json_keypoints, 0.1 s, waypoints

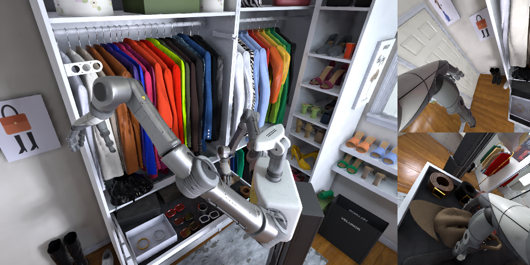R 257 -490 50, 8 4 -100, -35 94 1, 91, tips 9 -6 134, 26 100 136, 7 102 135, -11 97 131. L 699 237 820, 0 0 -100, -100 0 0, 104, tips 9 10 133, 25 -112 135, 6 -113 135, -11 -113 131. Camera 269 774 1234, 13 -85 -52, -99 -16 0
{"right": {"points": [248.3, -493.9, 169.4, 276.6, -541.6, 49.4, 238.2, -437.6, 50.2], "thumb": [9.4, -5.7, 133.9], "index": [25.5, 100.3, 135.6], "middle": [6.9, 102.3, 135.3], "ring": [-11.1, 96.6, 131.4]}, "left": {"points": [699.0, 236.4, 940.1, 636.7, 236.6, 820.3, 760.4, 236.7, 819.9], "thumb": [8.8, 9.9, 133.1], "index": [24.9, -112.5, 134.8], "middle": [6.5, -112.5, 135.3], "ring": [-11.4, -113.3, 131.3]}}

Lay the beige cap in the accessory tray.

{"right": {"points": [247.1, -493.0, 146.5, 274.2, -535.1, 27.2, 240.5, -444.7, 26.7], "thumb": [7.1, 0.6, 134.6], "index": [25.1, 97.9, 136.1], "middle": [6.6, 99.0, 135.2], "ring": [-11.1, 96.7, 131.5]}, "left": {"points": [697.7, 237.8, 940.1, 635.6, 237.7, 820.2, 759.3, 237.8, 820.0]}}
